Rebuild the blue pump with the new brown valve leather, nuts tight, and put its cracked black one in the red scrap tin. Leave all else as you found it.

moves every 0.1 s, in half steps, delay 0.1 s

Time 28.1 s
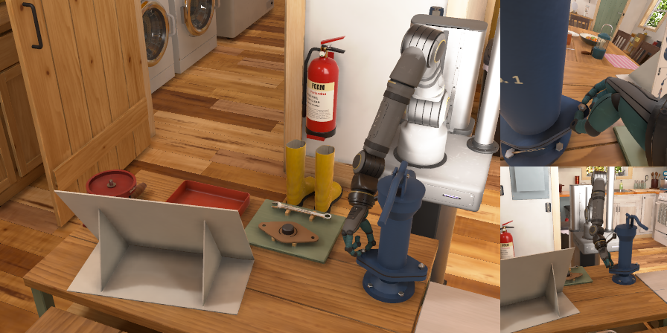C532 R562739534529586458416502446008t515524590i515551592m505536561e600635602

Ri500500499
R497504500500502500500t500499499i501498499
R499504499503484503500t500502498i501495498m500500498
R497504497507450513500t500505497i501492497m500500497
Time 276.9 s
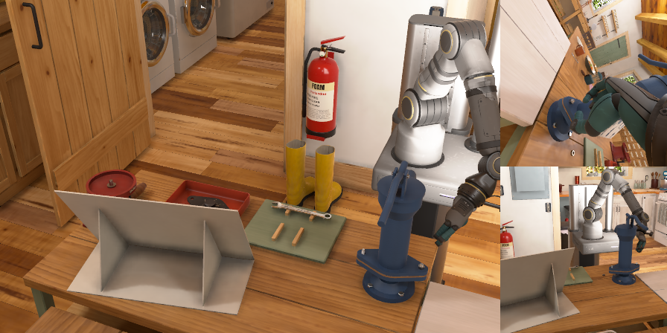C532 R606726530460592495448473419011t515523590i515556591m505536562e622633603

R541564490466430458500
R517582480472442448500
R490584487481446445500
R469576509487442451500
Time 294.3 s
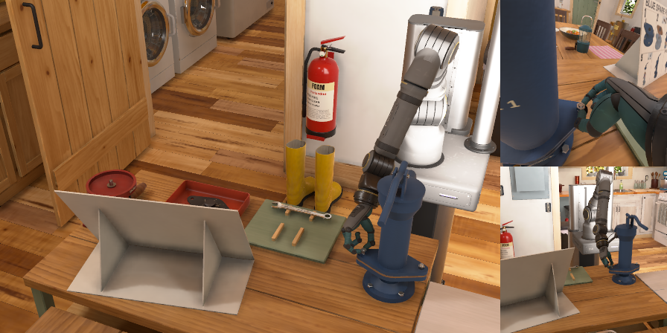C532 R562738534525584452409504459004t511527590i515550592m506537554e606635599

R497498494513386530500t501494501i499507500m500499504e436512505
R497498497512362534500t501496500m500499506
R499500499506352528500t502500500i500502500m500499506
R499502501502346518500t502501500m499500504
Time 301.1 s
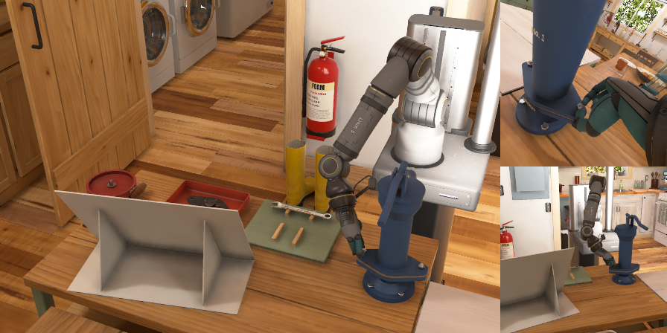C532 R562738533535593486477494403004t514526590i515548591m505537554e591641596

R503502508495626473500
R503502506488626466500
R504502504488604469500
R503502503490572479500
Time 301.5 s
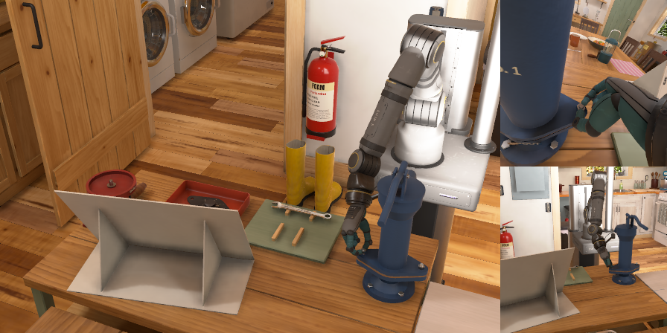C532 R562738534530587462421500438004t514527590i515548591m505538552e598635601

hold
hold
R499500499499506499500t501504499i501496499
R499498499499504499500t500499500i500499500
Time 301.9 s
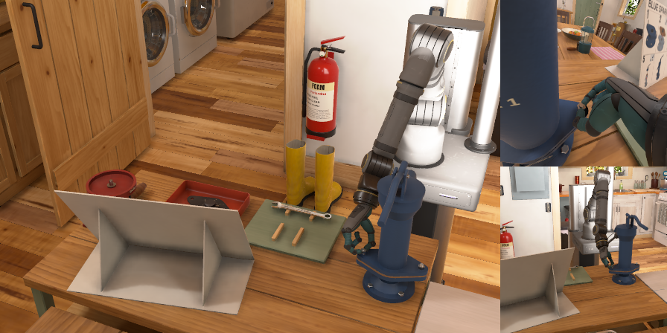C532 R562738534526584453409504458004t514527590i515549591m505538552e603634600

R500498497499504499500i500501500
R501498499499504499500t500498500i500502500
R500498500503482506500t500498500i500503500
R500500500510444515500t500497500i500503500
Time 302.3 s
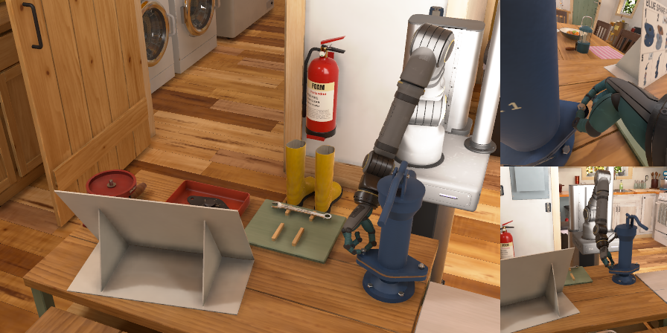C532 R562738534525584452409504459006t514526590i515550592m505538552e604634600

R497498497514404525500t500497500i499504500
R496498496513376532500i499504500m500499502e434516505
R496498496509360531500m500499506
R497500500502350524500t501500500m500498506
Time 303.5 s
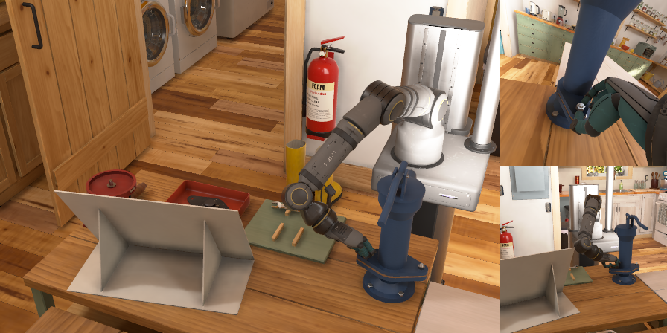C532 R562738534545587522567484428009t515523590i515551592m505536563e575665587

Rt500508497i501493496
R500500500500496497500i501494497m500500497
R500500500500506500500t500506499i501494498m500500497
R499500501499534510500
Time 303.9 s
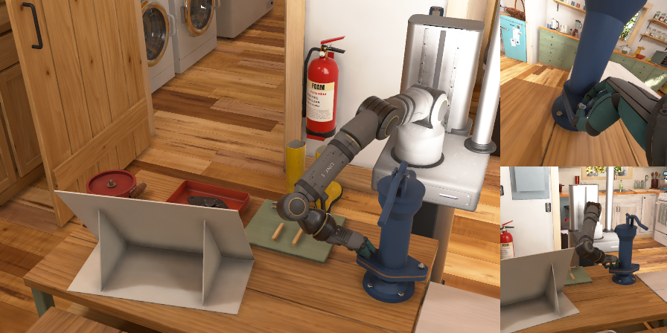C532 R563738534546585528574481436004t515527589i515550591m505537558e572674585

R499500504500566520500i501493497m500500497
R499500507503594528500t500507497i501493497
R499500507507612532500
R500500508512620528500m500500498
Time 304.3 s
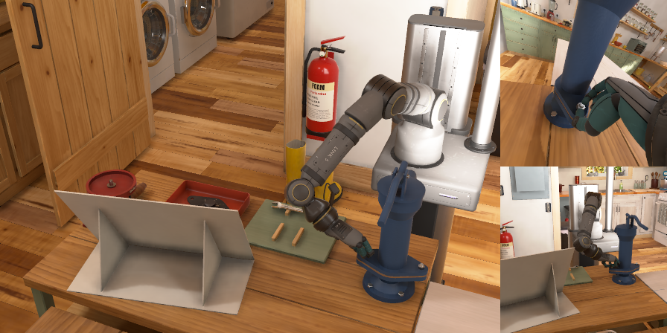C532 R562738533544589513552487415004t515527590i515549591m505537556e576662588

R500500508512626517500
R500500508510628507500
R500500508508630500500m500501498
R500502508506628489500
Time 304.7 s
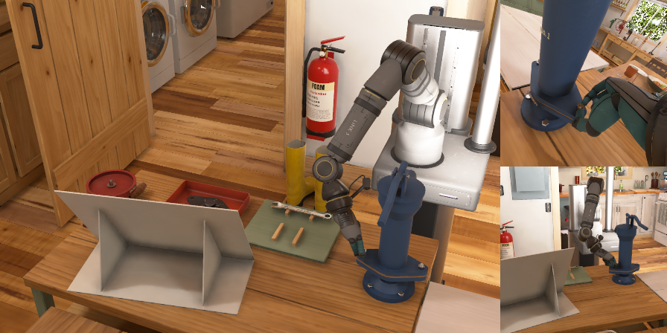C532 R562738533536593490490494401004t514526590i515548591m505537554e587643596

R502502510501628479500
R503502508495626470500
R503502506488624466500t502509496i501495498
R504504504488598472500
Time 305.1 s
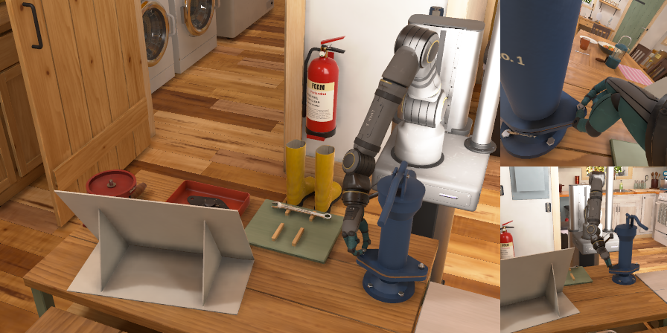C532 R561738534531588464424499434004t513526590i515548591m505538553e597635602

R504504501490564482500
hold
R500500497497514497500t502506497
Rt501503499i501497499
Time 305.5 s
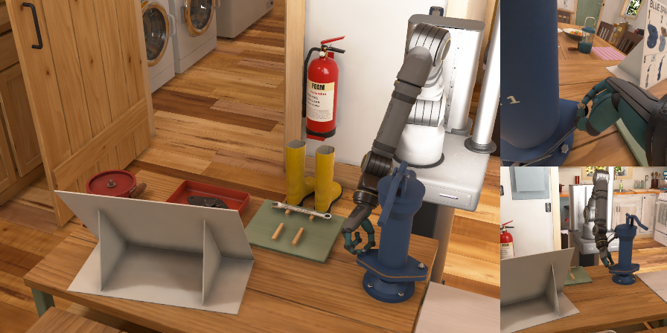C532 R562738534526584453410504457003t514528590i515549591m505538553e602634601

R499498499500504500500t500499500i500501500
R499498499499504499500t500499500
R499498499499504499500t499498500i499502500
Rt500498500i500502500
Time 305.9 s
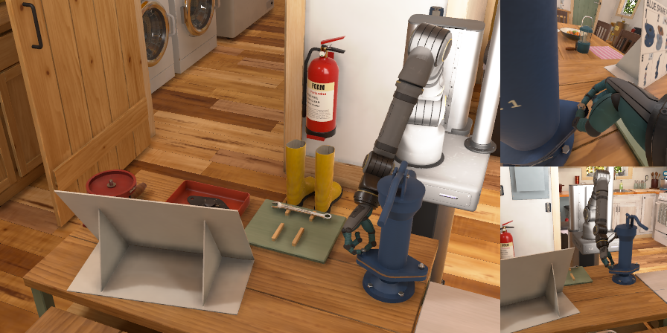C532 R562738534525584452409504459005t514526590i515550591m505538553e602634601

Rt500496500i500504500
Rt500496500i500504500
Rt500498500i499504500m500499504
R500500500m500500505
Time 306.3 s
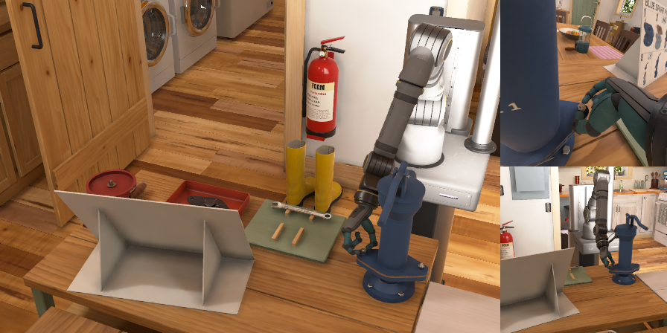C532 R562738534525584451408504460011t514522590i515554591m505538553e603634601

Rm500500506
Rm500500505
R500500500504474507500m500500504
R499500499512436517500m500499503
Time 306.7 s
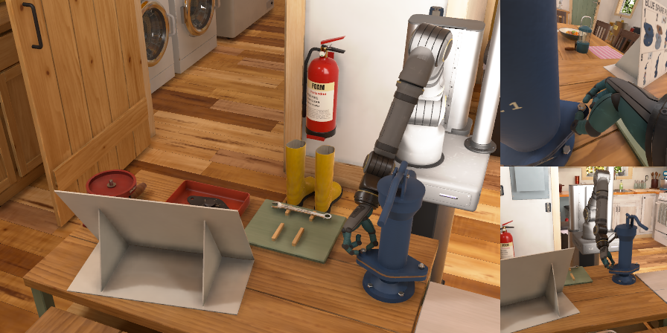C532 R562738534525584452409504460012t514522590i514556592m505537560e603634601

R497498497516400527500t501500500
R496498499513378532500
R496498499507364530500m500500501e433528497
R497500500503354523500
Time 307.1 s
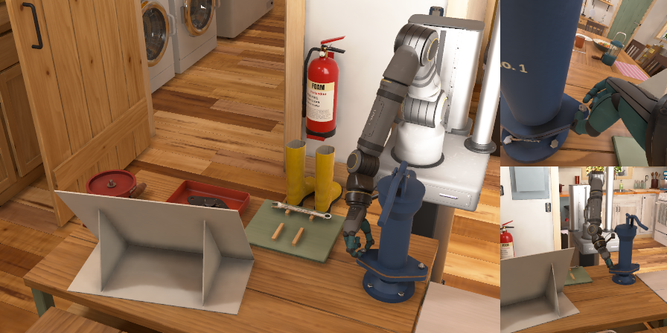C532 R562738533532590471437497422012t514522590i514556592m505536562e595635603

R499502501497348511500
R499504504496346499500
R497504506491350486500i500496500
R497504506491358475500i500495500
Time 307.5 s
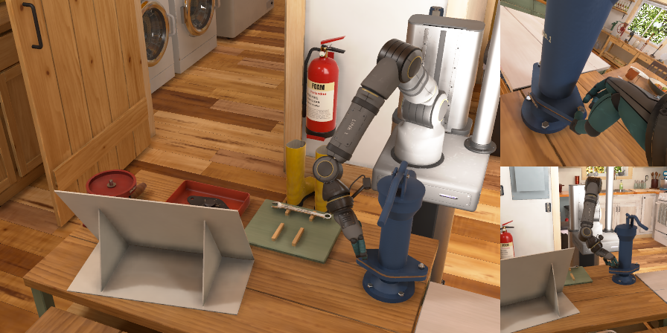C532 R562738533538592497511492401012t515522590i514556592m505536562e585643598

R499504504494368466500i501495500
R499504504498396470500i501495500
R500504503500428477500t499502500i500499499
R503502503501460487500t500501500i500499500
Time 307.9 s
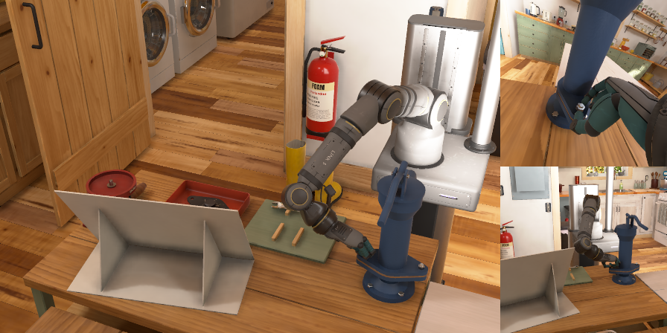C532 R562738533545586522567483428009t515522590i515550592m505536562e573665588

Rt500505501
R501502501500496497500i500500501
R500502500500506500500i500499500
R500502500499534510500t499503500i500500499
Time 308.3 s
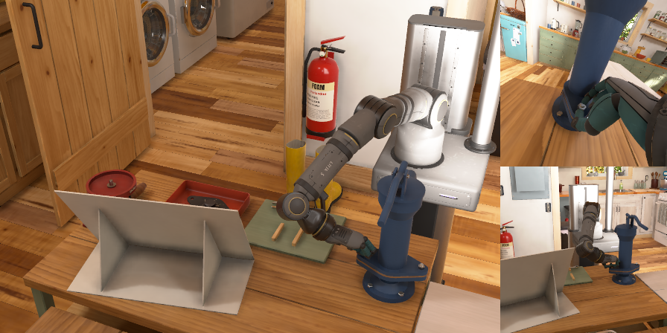C532 R562738534545585528575481436005t515526591i515552592m505536562e571674586

R500502503500566520500t499503500
R500500506502594530500t499503500
R500500506507612532500t499501499i500497499
R502500507510622527500t500503498i501494498m500500498
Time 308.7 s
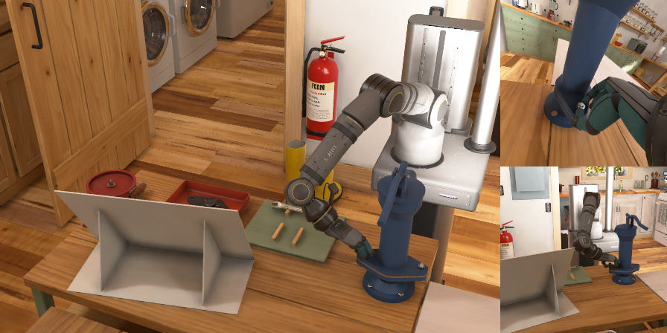C532 R562738534544589513552487416004t515528591i515552591m505536562e575661589

R502500507512626517500t501506497i501492497m500500497
R502500507510630507500i501494497
R502500507508630500500t502508497i501494498m500500497
R503500508506630491500i501495498m500500497
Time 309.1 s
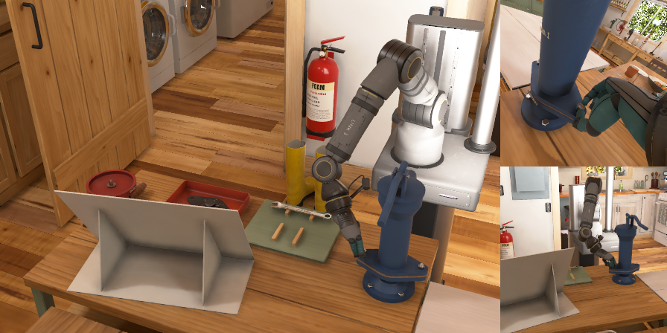C532 R561738533536593491491494401003t513527590i516548590m505536560e585643598

R503502508503628480500
R504502507495626470500m500500497
R506502506490624465500
R506502503488600472500
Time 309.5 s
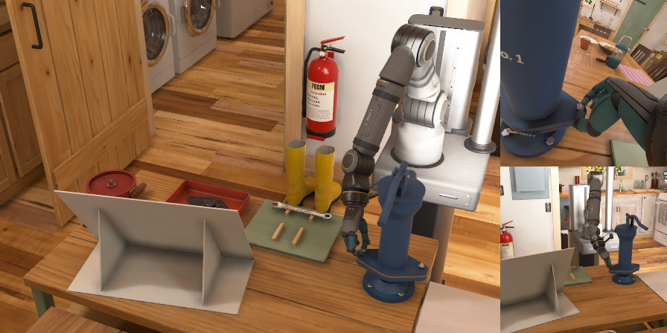C532 R561738534532589467431498428003t512527591i516547591m506537556e593636603

R504502501493566482500m500500498
hold
R500500497497514497500
R500500497499506499500t501503499i500497499
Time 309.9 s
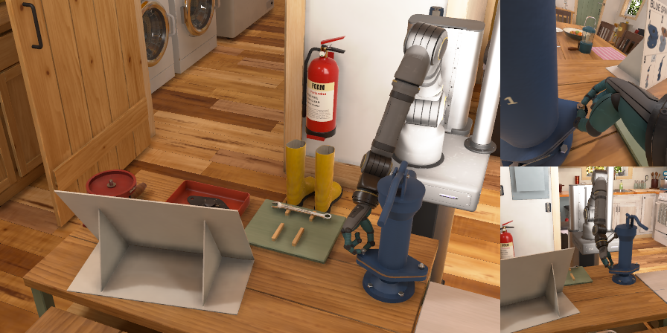C532 R562738534526585454410504457003t513528590i516549591m506537554e600634602

R500500497499504499500t500499500i500499500m500500501
R501498496499504499500i500501500
Rt500498500i500502500
R500498497504478507500t500497500i500503500
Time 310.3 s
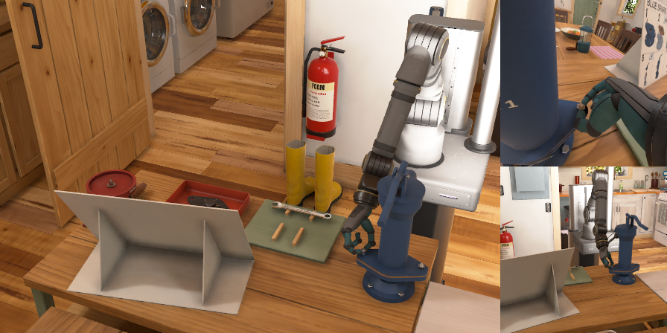C532 R562738534526584452409505459004t512526590i515549591m506537555e601634602

R499500499510442515500t500495501i500504500
R496500499514408525500t501496500i499506500m500500504
R496498499513386530500t502499500i499504500m500500505
R496498499507374530500m500500505
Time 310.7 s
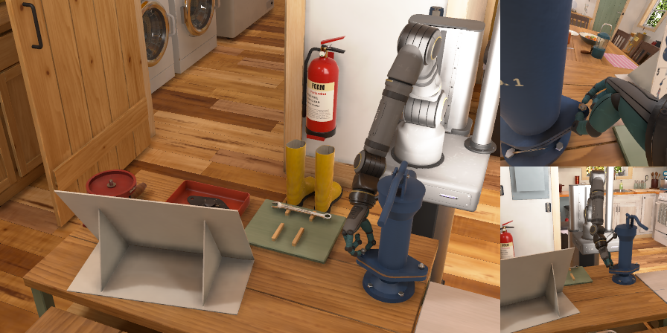C532 R562738533531588464424500435011t513522591i515555591m506536557e597634604

R499500499503364523500m500500504
R497502500497354514500
R497504503494348500500
R497504506493348490500i500497500m500500501
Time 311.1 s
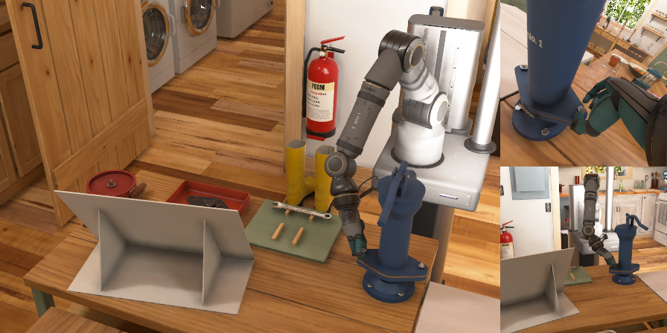C532 R562738533535593488485493401011t514522591i514556591m506536562e586639603

R497504506491356477500i501495500
R499504504494364469500
R499506504497388469500i501495500
R501504504500418475500t500502500i500499500
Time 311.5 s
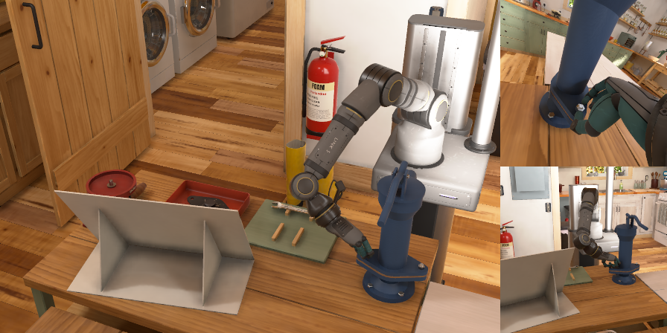C532 R562738533544589515555486418009t514522591i515551591m506536562e574656593

R503504503501450484500t500505499i500497499m500500499
Rt501508498i501495497m500500497
R503502500501492496500t500508497i501493496
R501502501500502500500t500506498i501493497m500500497
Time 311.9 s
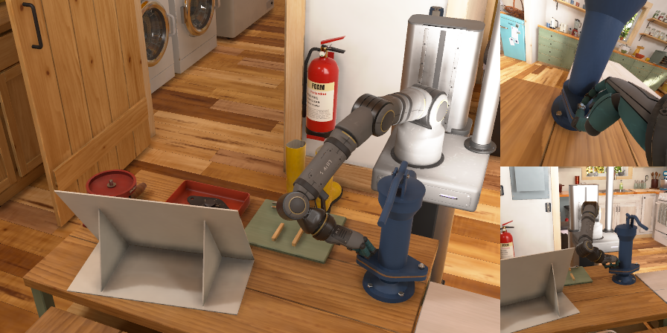C532 R562738534545585528575481436003t515527589i515550591m506536560e570673587

R501500501499524507500m500500497
R500500503500556517500
R499500504502586527500m500500497
R499500507506608531500i501495498
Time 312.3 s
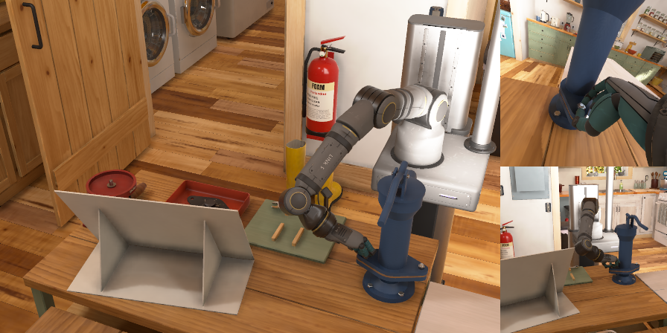C532 R562738534545587521565484426003t515527589i515549591m506536557e571669588

R499500507510620530500m500500497
R500500508512626520500t501507497
R500502508510628510500
R500502508507628501500t502509497i501494498m500501499
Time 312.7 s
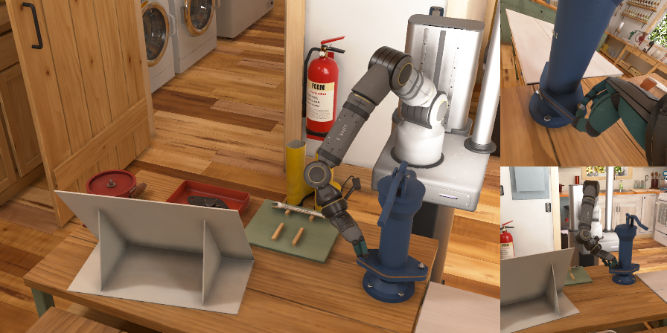C532 R562738533537593495503493400004t514526590i516548591m506536554e583644599

R500502508507628493500
R500502508504628482500
R503504508498626473500
R504504507491622466500
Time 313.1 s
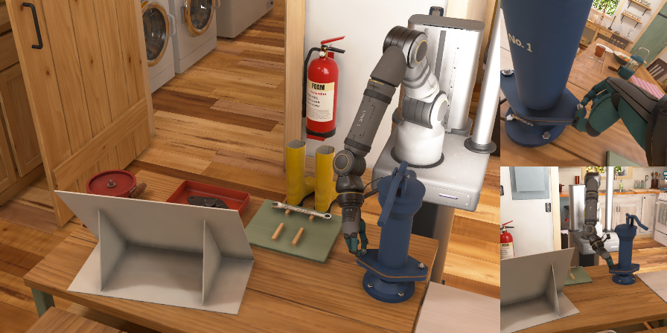C532 R561738534532591472440497420004t514526591i516548592m506537553e591636605

R504504504488608469500
R503504503490576479500
hold
hold
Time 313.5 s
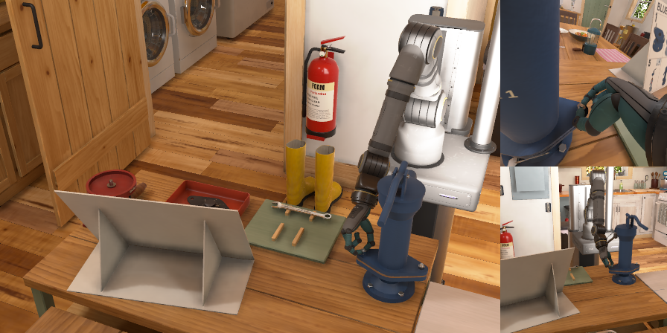C532 R562738534527585455411504454003t514528590i516549592m506537553e597634604

R500500497499508499500t501504498i501495498
Rt500501500i500499500
R500498497499504499500t500499500i500501500
R500498497499504499500t500498500i500502500
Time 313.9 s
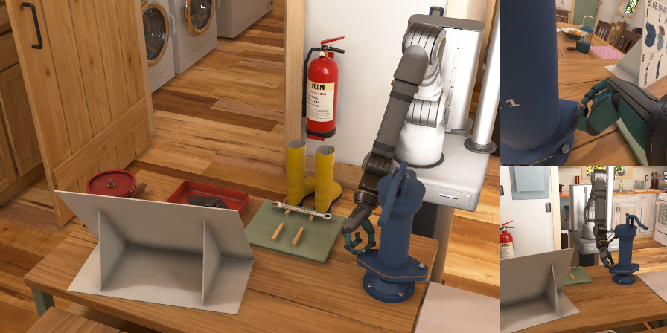C532 R562738534526584453409504458004t514527590i516549592m506537553e599634603

Rt500498500i500502500
Rt500497500i500503499
Rt500495500i499506499m500499503
Rt500497500m500500505
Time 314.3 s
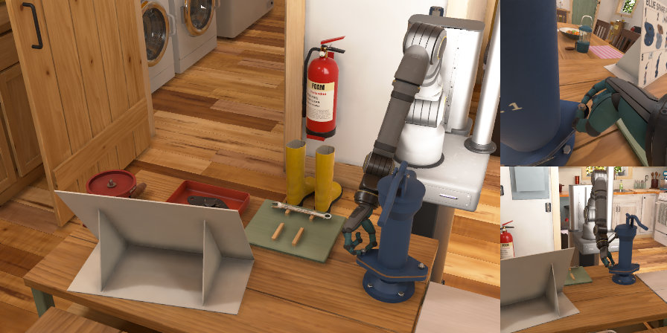C532 R562738534526584452409505460009t514524590i515553591m506537554e600634603

Rt500499500i499503500m500499506
Rm500500505
Rm500500504
R499500501501488504500
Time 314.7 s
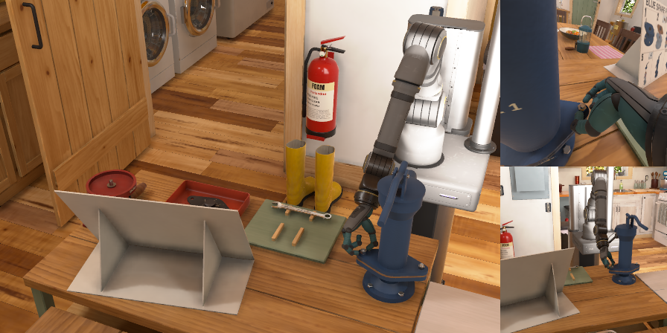C532 R562738533526584452409505460011t514523590i515556591m506536560e600634603

R499500501507458513500
R497500500513426521500m500500501
R496498499514402525500
R496498499512388528500
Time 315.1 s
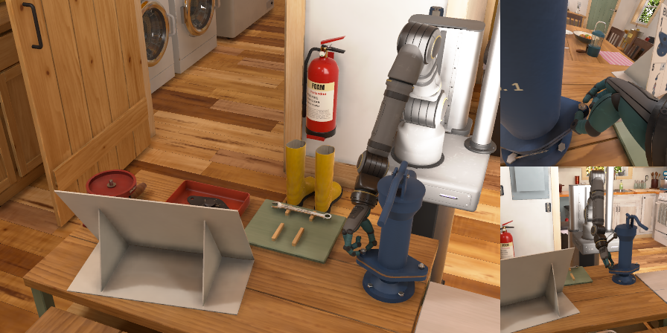C532 R562738534530588464423500436011t514523590i514556591m506537562e594635605

R496498499506380525500
R497500497500368520500
R499502499497358511500
R499504501493350499500
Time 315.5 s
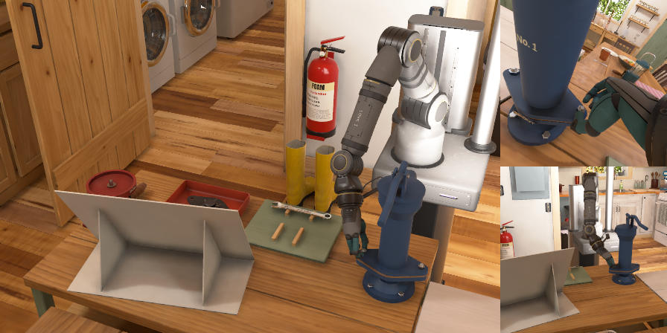C532 R562738533534592483470494405011t514523590i514556591m506536562e586637606

R499504504493350487500i500496500
R497506506493356476500i500495500
R499506504495366468500
R500506506498394470500i501495500
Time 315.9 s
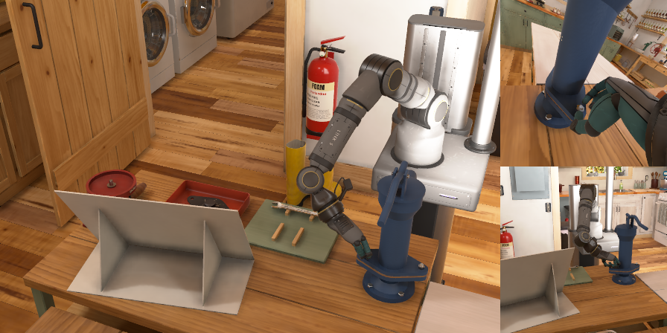C532 R562738533543589512551487415009t514523590i515552592m506536562e572658594

R503504503501424476500t500502499i500499499
Rt500505499i500497498m500500499
Rt500505499m500500497
R503502500500494497500i501497499
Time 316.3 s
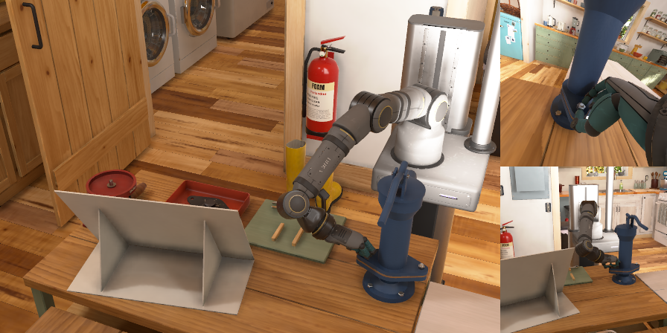C532 R562738534545585527574481435005t515526589i515551591m506537561e569673588

R501502501500504500500m500500497
R500500503500530508500m500500497
R500500503499562518500i500496499
R500500506502590527500t500502500
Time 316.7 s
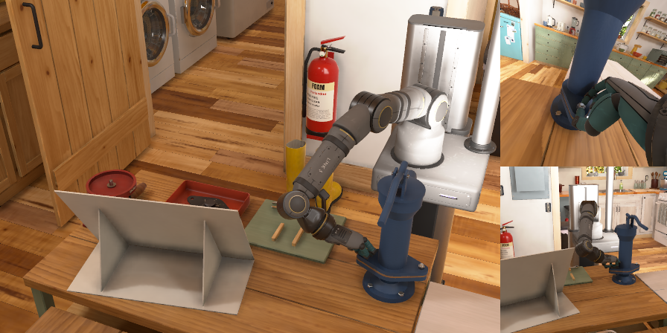C532 R562738534546586522567483428004t515527589i516550591m506537557e570668590

R499500507506610534500t500504500i500496499m500500499e556348569
R500500508512620528500t500505499m500501499
R500500508513626518500t501506498i501496499m500501498
R500500508510628507500t501507497i501495498
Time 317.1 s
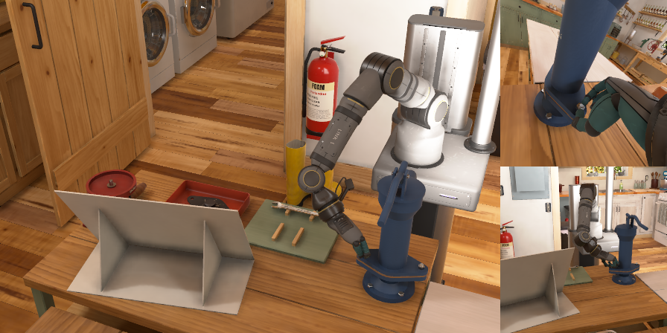C532 R562738533539592502525492404004t514526590i515549591m506537556e575651598

R502502507507630501500t502508497
R500502508506628491500
R502502510504626482500t502510496i501494498m500500498
R503504508497622472500
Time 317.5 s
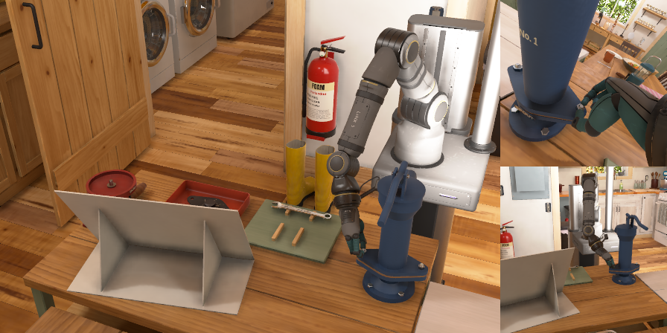C532 R561738534533592477452495412004t515526591i516548591m506538555e586637607

R504504507491620466500
R504504504487604470500
R503502500491572480500
R501500499494540492500
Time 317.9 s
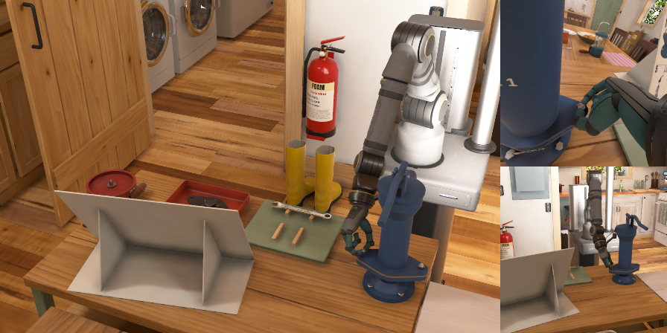C532 R562738534529586457415503447003t515528590i516549592m506538553e594634606

R500500497497518497500
R499500496499508499500t500504498i500496498
R499498496499506499500t500501500i500499500
Rt500499500i500501500
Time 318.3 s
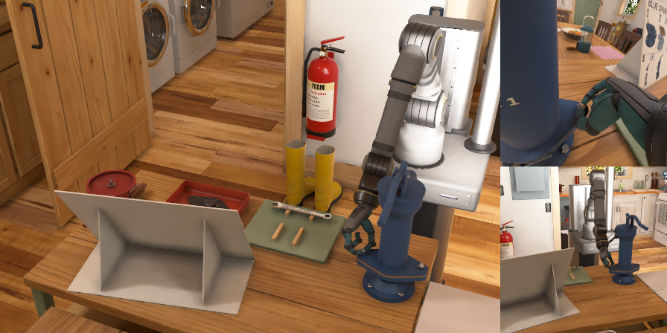C532 R562738534526584453409504458003t515528590i515549592m506538553e598634604

R500498497499504499500t500498500i500502500
R500498497501488504500t500498500i500502500
R499498499507454513500t500497500i500503500e469502512
R497498497512420522500t500496500i499506500m500499503
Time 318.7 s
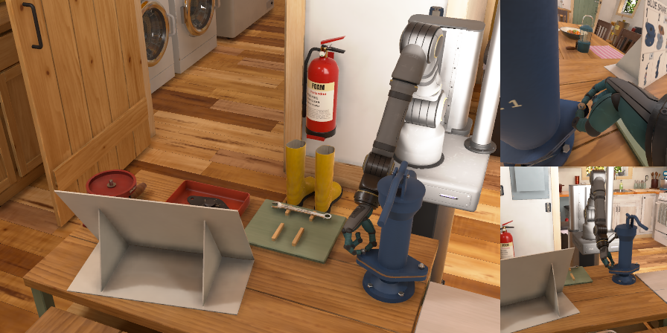C532 R562738534527585455411503454007t514525590i515552592m506538553e597634604

R496498499512398525500t500497500m500499506
R494498497509388528500i499503500m500499506
R494498497505380524500m500500505
R496498496499368518500m499500504
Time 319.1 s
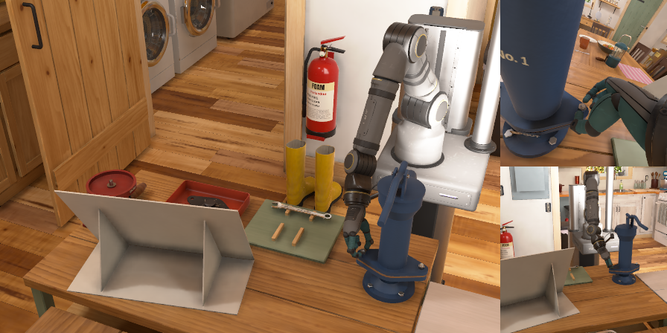C532 R562738534532591473441497419011t514523590i514557592m506536559e589635607

R499502499497358509500
R499504501494350497500
R497506506493350487500i501495500
R497506506493358476500
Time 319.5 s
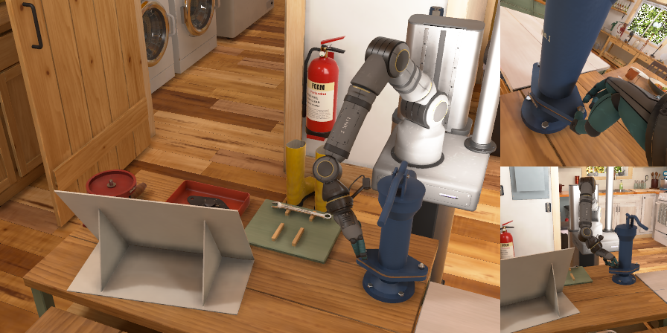C532 R562738533538592496511492401012t515522590i514556592m505536562e579643604

R499506504494368469500i501494500
R500504503498396470500
R503504503500428477500t500504499i500498498
R503504503501460487500t500506498i500496497m500500498
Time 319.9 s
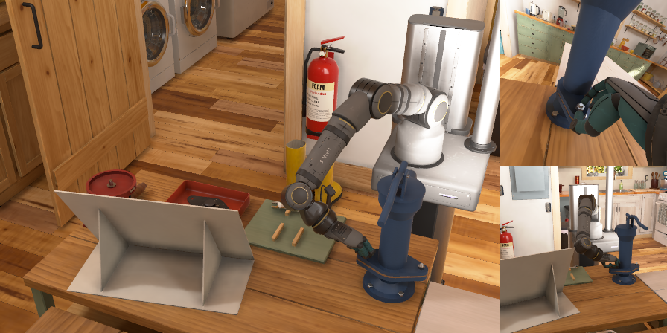C532 R562738534545587522567483428008t515523590i515551592m505536562e569665592

Rt500509498i501493496m501500497
R503502500500494497500t500507498
R501500501500506500500m500500497
R501500501500534508500m500500497
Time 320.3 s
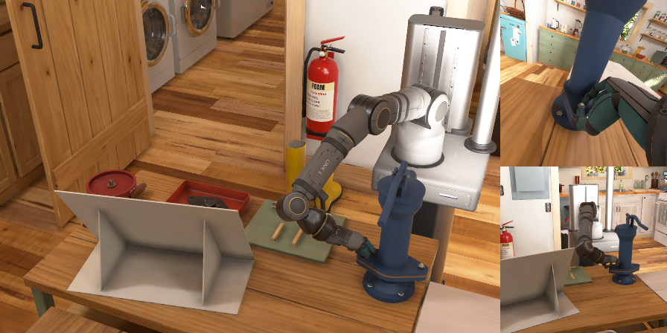C532 R562738534545585528575481436003t515528589i515550591m506536559e568674589

R500500503500566520500
R500500506503594528500m500500497
R499500507506612534500t500507498i501493497
R500500508510622527500
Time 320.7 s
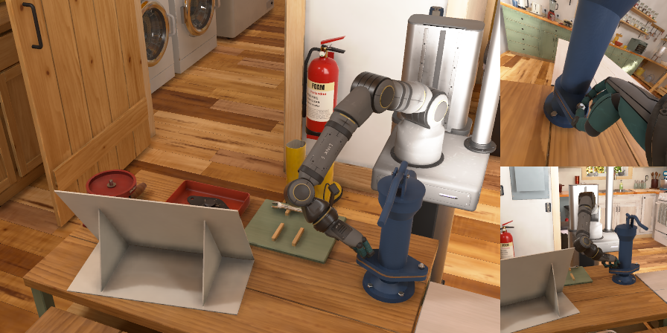C532 R562738533543590510546488412004t515527589i515549590m505536555e572655596

R500500508512628517500i501494498m500501498e566390567
R500502508510630507500
R500502508508630500500
R500502508507628490500
